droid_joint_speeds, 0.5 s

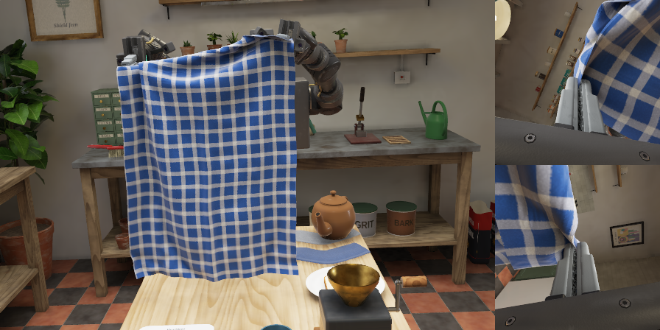R joints 123 20 -123 41 -23 -3 -145, 893 -324 1450, 99 0 -12, 12 0 99, 2. L joints 119 -6 -126 27 -15 -9 -124, 892 43 1491, 98 -19 10, 6 -21 -98, 2. Torso joints 760. Camera 2132 -11 1501, -97 -3 -24, -2 100 -5

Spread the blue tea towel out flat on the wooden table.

[0.07, 0.24, 0.01, 0.61, -0.17, -0.24, 0.12, 1.00, 0.16, 0.18, 0.20, 0.61, -0.52, -0.09, 0.03, 1.00, 0.000]
